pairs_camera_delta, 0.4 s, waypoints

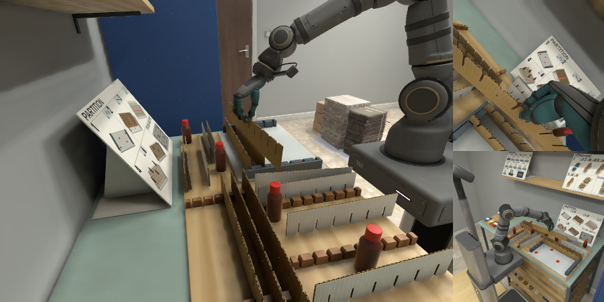R 58 -90 694, 5 91 42, -97 15 -20, 0, tips 12 34 105, 18 44 105, 3 45 104. Base. Camera 402, -5 -90 -44

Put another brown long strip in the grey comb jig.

position x=+39 y=-44 z=+135 rotation rx=+0.2 ry=+0.0 rz=-0.2 thumb thumb_x=+1 thumb_y=+10 thumb_z=-3 index index_x=-1 index_y=-6 index_z=-3 middle middle_x=+0 middle_y=-3 middle_z=-1 | base forward=+0 left=+0 turn_left=+0.0
